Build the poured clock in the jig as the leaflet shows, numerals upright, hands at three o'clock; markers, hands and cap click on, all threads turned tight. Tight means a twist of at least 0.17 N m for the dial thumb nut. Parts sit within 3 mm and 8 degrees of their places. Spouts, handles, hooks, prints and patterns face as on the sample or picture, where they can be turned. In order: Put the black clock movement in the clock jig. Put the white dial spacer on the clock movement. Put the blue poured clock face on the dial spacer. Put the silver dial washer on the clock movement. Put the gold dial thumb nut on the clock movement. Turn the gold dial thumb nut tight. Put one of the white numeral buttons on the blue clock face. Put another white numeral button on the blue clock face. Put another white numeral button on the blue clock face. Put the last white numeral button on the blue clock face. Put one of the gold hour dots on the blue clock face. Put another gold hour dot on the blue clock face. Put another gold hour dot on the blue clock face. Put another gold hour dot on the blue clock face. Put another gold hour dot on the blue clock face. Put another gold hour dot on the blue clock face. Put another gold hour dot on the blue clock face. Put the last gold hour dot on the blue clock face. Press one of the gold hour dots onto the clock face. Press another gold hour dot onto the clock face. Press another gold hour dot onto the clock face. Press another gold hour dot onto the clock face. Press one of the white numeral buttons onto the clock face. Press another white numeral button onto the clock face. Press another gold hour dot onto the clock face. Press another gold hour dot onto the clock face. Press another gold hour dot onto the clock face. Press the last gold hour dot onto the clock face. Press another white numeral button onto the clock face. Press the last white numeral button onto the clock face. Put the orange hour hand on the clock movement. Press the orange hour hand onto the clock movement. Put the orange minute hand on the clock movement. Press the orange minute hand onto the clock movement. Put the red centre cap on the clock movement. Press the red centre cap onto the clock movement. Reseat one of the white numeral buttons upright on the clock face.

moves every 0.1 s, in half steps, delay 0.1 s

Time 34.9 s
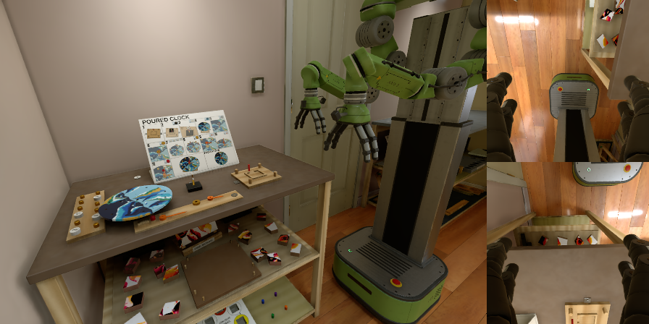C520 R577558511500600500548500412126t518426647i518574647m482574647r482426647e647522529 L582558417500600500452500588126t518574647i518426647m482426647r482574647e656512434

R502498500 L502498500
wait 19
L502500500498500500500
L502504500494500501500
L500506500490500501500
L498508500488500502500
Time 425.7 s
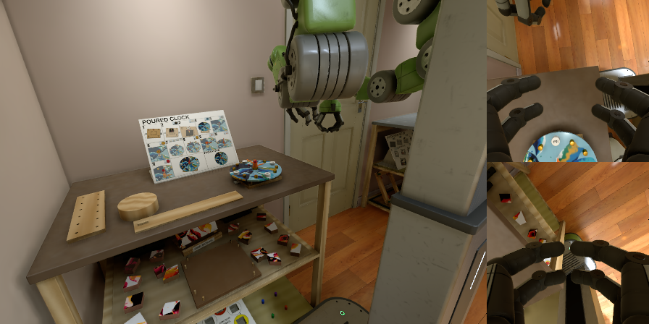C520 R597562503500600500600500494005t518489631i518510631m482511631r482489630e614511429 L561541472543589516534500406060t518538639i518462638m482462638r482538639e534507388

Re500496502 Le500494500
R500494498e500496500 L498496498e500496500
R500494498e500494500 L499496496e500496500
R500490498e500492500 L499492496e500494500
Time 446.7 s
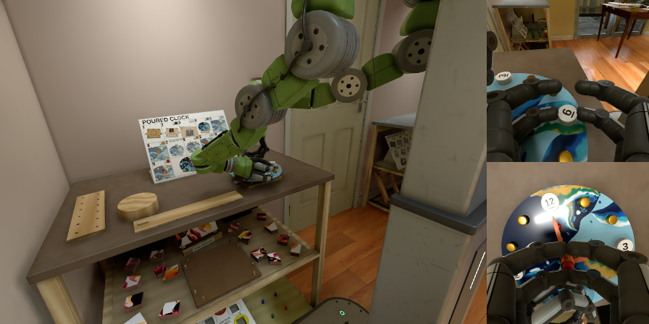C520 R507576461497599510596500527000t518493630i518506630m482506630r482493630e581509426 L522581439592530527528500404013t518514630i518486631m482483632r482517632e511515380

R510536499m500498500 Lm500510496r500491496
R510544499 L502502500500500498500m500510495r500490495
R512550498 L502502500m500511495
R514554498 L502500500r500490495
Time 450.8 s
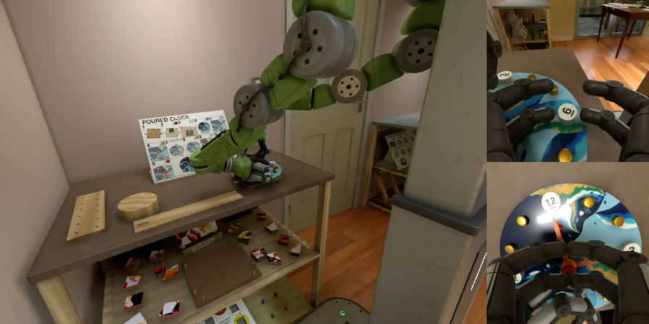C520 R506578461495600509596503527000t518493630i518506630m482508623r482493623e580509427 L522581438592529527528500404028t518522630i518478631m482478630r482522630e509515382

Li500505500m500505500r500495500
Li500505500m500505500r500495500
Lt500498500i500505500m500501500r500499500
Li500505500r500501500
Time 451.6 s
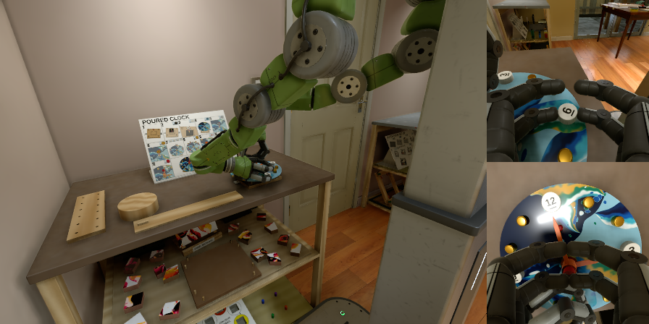C520 R506578461495600509596503527000t518493630i518506630m482508623r482493623e580509427 L522581438592529527528500404007t518513631i518490630m482482631r482518631e509515382

Lt500496500i500505500
hold
Lt500497500
Lt500497500
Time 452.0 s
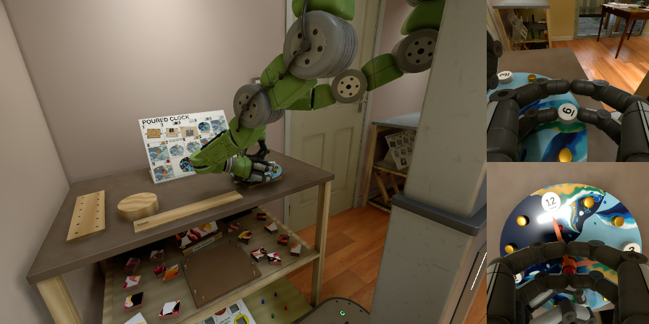C520 R506578461495600509596503527000t518493630i518506630m482508623r482493623e580509427 L522581438592529527528500404000t518509631i518495631m482482631r482518631e509515382

Lt500496499
Lt500496499
Lt500500498i500504498m500503499r500497499
Lt500500498i500505497r500496498
Lt500499498i500506497m500504499
hold
Li500504498
hold
hold
hold
Lt500498499i500503498
hold
hold
Lt500499499
hold
hold
hold
Li500502498
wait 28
L501502504
L503500504
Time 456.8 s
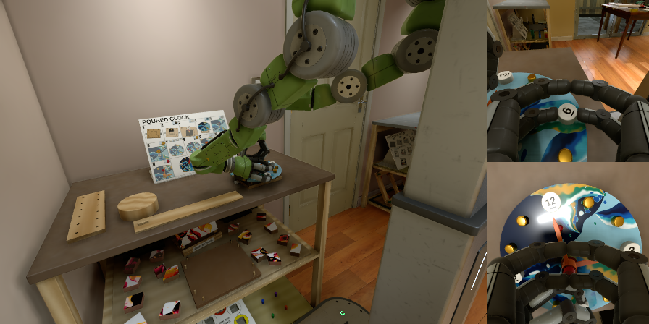C520 R506578461495600509596503527000t518493630i518506630m482508623r482493623e580509427 L522581438592529527528500404000t518509630i518496630m482483631r482518630e509515382

L503496504
L501494504t500499499
hold
hold
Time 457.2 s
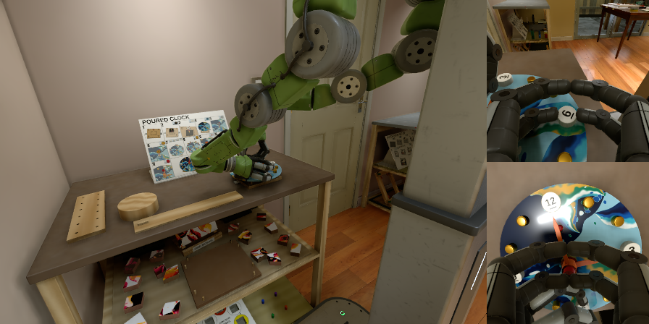C520 R506578461495600508596503527000t518493630i518506630m482508623r482494623e580509427 L522580438592529527528500404000t518509630i518496630m482482631r482517630e510515381

L499500504
hold
Li500502499
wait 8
Li500501499
Lt500504500i500494500m500500499r500499500
Lt500512502i500485501m500497500r500503501
Lt500514501i500482501m500495500r500505501
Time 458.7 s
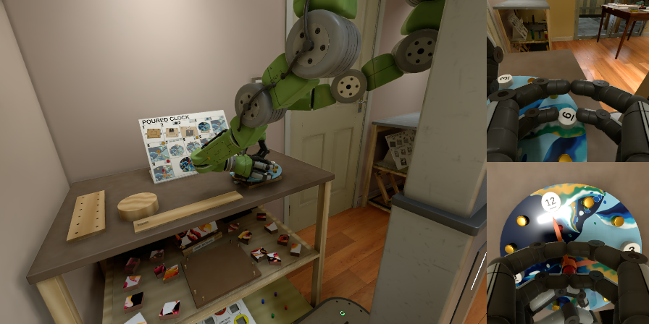C520 R506578461495600508596503527000t518493630i518506630m482508623r482493623e580509427 L522579439592529527528500404001t518511630i518493630m482482630r482517630e510515381

hold
Lt500504499
Lm500499500
hold
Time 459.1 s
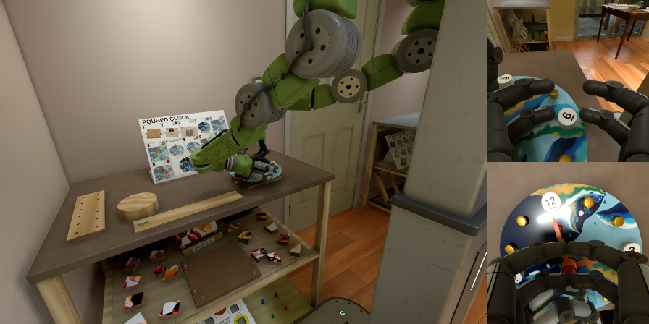C520 R506578461495600509596503527000t518493630i518506630m482508623r482493623e580509427 L523579439592529527528500404030t518523630i518477631m482478631r482522631e510515381

L496504503500498500500t500499500i500501500
L494510501500492500500
L492514501500490500500
hold
L494504503498498500500
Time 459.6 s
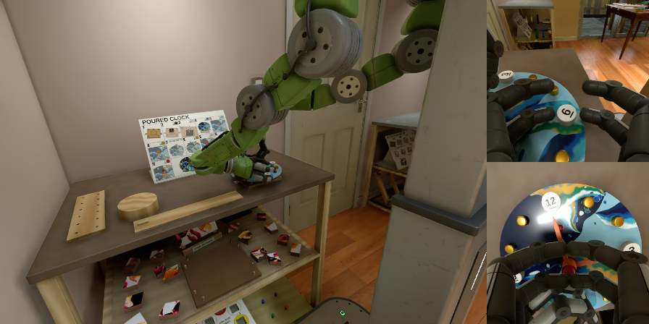C520 R506578461495600508596503527000t518493630i518506630m482508623r482493623e580509427 L522580438591529530532500405028t518522630i518478631m482478631r482522631e511516380

Lt500496500i500505500m500505500r500495500
Lt500490500i500510500m500510500r500490500
Lt500497498i500506497m500506497r500493497
Lt500491495i500516491m500516491r500482490
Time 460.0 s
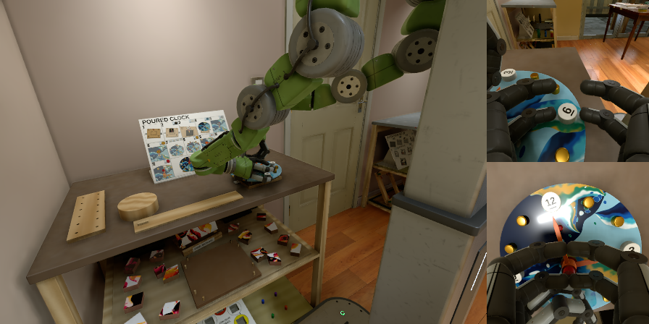C520 R506578461495600509596503527000t518493630i518506630m482508623r482493623e580509427 L521581438590530532533500406020t518518631i518482631m482481631r482520631e511516379

Lt500486490i500523483m500525482r500475482
L499504504t500483489i500524482m500528479r500472479
Lt500489493i500515490
Lt500493497i500511494m500525483r500475483
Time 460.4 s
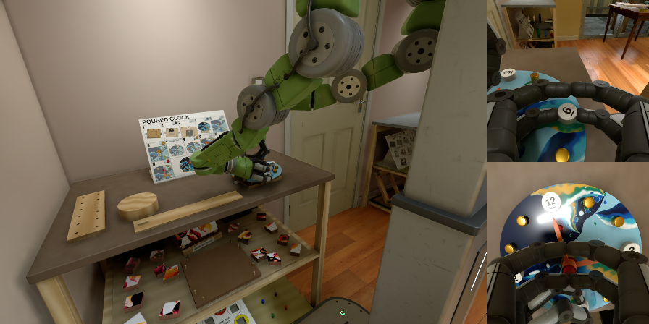C520 R506578461495600509596503527000t518493630i518506630m482508623r482493623e580509427 L522581438590530532533500406000t518508625i518496623m482483629r482517629e511516379

Lt500498500i500507497m500520488r500480488
Lt500501501i500502499m500515492r500485492
Lt500506503i500495502m500509496r500491496
Lt500509504i500489504m500503499r500497499
Lt500507503i500490504
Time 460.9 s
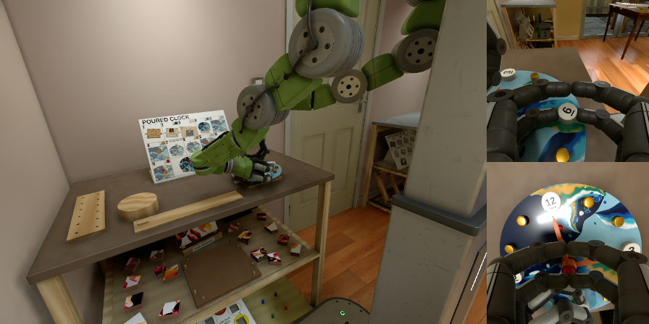C520 R506578461495600509596503527000t518493630i518506630m482508623r482493623e580509427 L522581438590530532533500406000t518510626i518496625m482483629r482517630e511516379

Lt500496498i500505497m500515492r500485492
Lt500485491i500520486m500525483r500475483
Lt500483489i500523483m500528480r500472479
Lt500490493i500515489
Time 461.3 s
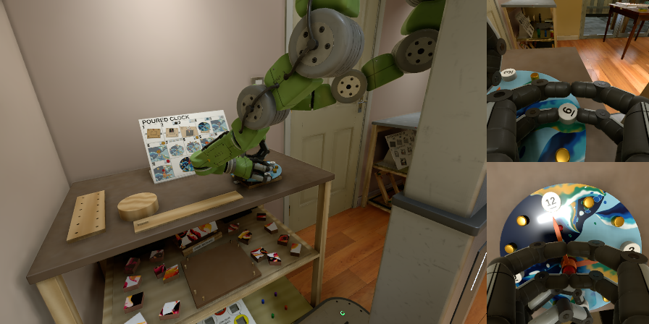C520 R506578461495600509596503527000t518493630i518506630m482508623r482493623e580509427 L522581439590530532533500406000t518508625i518496623m482484629r482517630e511516379

Lt500494497i500511493m500525483r500475483
Lt500498500i500507497m500520488r500479488
Lt500502501i500501499m500515492r500485492
Lt500506503i500495502m500509496r500491496
Lt500509504i500489504m500502499r500497499
Lt500506503i500490504m500503498r500496498
